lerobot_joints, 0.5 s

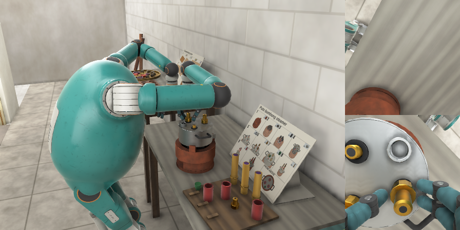R joints 101 29 -66 105 88 -97 -38, 381 46 235, 0 0 -100, -69 72 0, 35, tips 0 -27 145, 12 26 147, -12 26 147. L joints 97 84 -84 133 -91 76 101, 363 245 191, 0 2 -100, 87 50 1, 126, tips 0 95 132, 12 -93 134, -12 -93 134. Torso joints 443. Base. Camera -86 -1190 769, 28 89 -37, 95 -31 -2
{"right_j1.pos": 100.6, "right_j2.pos": 28.7, "right_j3.pos": -66.0, "right_j4.pos": 104.6, "right_j5.pos": 87.8, "right_j6.pos": -97.0, "right_j7.pos": -37.6, "right_grip.pos": 28, "right_thumb_x.pos": 0.0, "right_thumb_y.pos": -26.9, "right_thumb_z.pos": 145.2, "right_index_x.pos": 11.5, "right_index_y.pos": 25.6, "right_index_z.pos": 146.5, "right_middle_x.pos": -11.5, "right_middle_y.pos": 25.7, "right_middle_z.pos": 146.7, "left_j1.pos": 96.8, "left_j2.pos": 83.7, "left_j3.pos": -84.3, "left_j4.pos": 133.0, "left_j5.pos": -90.5, "left_j6.pos": 75.6, "left_j7.pos": 101.0, "left_grip.pos": 100, "left_thumb_x.pos": 0.0, "left_thumb_y.pos": 94.5, "left_thumb_z.pos": 132.0, "left_index_x.pos": 11.5, "left_index_y.pos": -92.7, "left_index_z.pos": 134.2, "left_middle_x.pos": -11.5, "left_middle_y.pos": -92.6, "left_middle_z.pos": 134.2, "t1.pos": 443.1, "forward.pos": 0.0, "left.pos": 0.0, "turn_left.pos": 0.0}

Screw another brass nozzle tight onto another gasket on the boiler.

{"right_j1.pos": 101.3, "right_j2.pos": 28.8, "right_j3.pos": -67.0, "right_j4.pos": 104.1, "right_j5.pos": 88.3, "right_j6.pos": -96.2, "right_j7.pos": -104.4, "right_grip.pos": 28, "right_thumb_x.pos": 0.0, "right_thumb_y.pos": -26.5, "right_thumb_z.pos": 145.9, "right_index_x.pos": 11.5, "right_index_y.pos": 25.1, "right_index_z.pos": 146.1, "right_middle_x.pos": -11.5, "right_middle_y.pos": 25.3, "right_middle_z.pos": 146.3, "left_j1.pos": 96.7, "left_j2.pos": 83.6, "left_j3.pos": -84.4, "left_j4.pos": 132.9, "left_j5.pos": -90.6, "left_j6.pos": 75.6, "left_j7.pos": 101.0, "left_grip.pos": 100, "left_thumb_x.pos": 0.0, "left_thumb_y.pos": 95.2, "left_thumb_z.pos": 131.4, "left_index_x.pos": 11.5, "left_index_y.pos": -93.5, "left_index_z.pos": 134.1, "left_middle_x.pos": -11.5, "left_middle_y.pos": -93.6, "left_middle_z.pos": 134.0, "t1.pos": 443.7, "forward.pos": 0.0, "left.pos": -0.2, "turn_left.pos": 0.0}
